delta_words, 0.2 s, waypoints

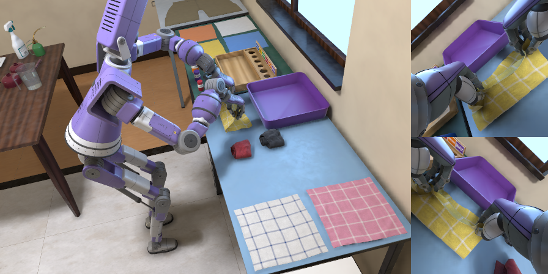R 3 1034 1315, -10 99 -3, 93 10 36, 0, tips 15 45 122, 21 55 125, 4 54 124, -13 50 122. L -28 1034 1471, -10 99 -1, -99 -10 -2, 0, tips 15 -42 123, 21 -56 125, 4 -55 125, -13 -52 121. Base. Camera 1876, -9 66 75, 99 13 0

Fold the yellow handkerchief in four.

R right 16 down 12 away 2 tipnear 1 tipleft 2t501507497i499492497m500499499r500500500 L right 16 down 12 away 2 tipleft 2t501498499i500502500m500500500r500500500 B500500500
